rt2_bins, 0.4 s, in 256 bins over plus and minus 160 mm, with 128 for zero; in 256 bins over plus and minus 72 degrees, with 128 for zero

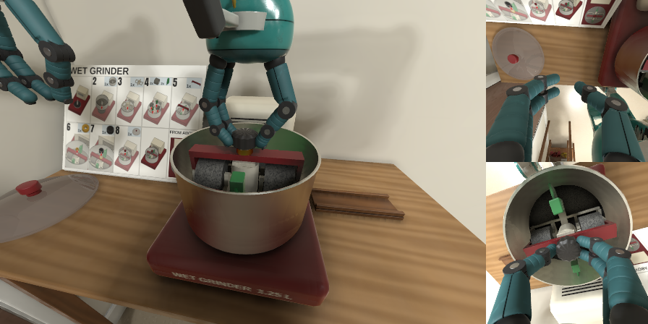R 406 -17 188, 0 0 -100, 42 91 0, 27, tips 0 -22 145, 12 22 146, -12 22 146. L 438 243 243, 1 0 -100, -21 -98 0, 22, tips 0 20 146, 12 -19 147, -12 -19 146. Base. Head -2 32. Camera 197 -4 275, 85 -4 -53, -4 -100 0

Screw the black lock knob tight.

0 127 129 128 128 129 57 230 128 129 128 128 127 127 128 127 128 128 128 128 128 128 128 211 128 128 128 128 128 128 128 128 128 128 128 128 128 128
